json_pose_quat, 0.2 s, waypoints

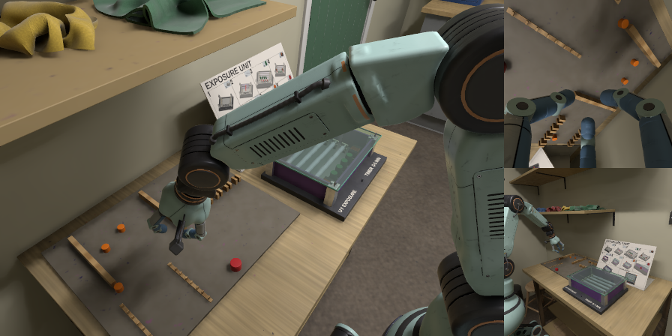R 489 167 162, 42 2 -91, 91 8 42, 35, tips 0 -26 146, 22 13 147, -22 13 146. Base. Camera 116 413 690, 44 -61 -66, -80 -60 2
{"arm": {"position": [0.489, 0.167, 0.162], "rotation": [0.150, 0.660, 0.720, 0.152], "gripper": 0.035, "thumb": [0.000, -0.026, 0.146], "index": [0.022, 0.013, 0.147], "middle": [-0.022, 0.013, 0.146]}, "base": [0.000, 0.000, 0.000]}

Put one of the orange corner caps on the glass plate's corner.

{"arm": {"position": [0.511, 0.214, 0.147], "rotation": [0.109, 0.664, 0.732, 0.107], "middle": [-0.022, 0.013, 0.147]}}
